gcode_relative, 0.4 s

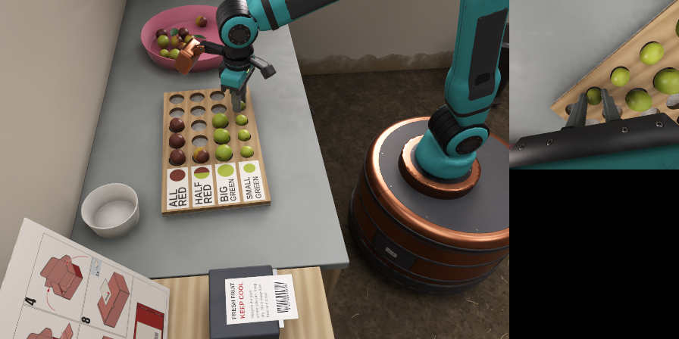R 736 102 34, 0 -1 -100, 34 94 -1, 26. Camera 703 901 721, -1 -64 -77, -100 1 0

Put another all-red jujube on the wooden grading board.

G91 G1 X5.1 Y-9.5 Z29.9 A0.0 B0.1 C-0.2 S42.2
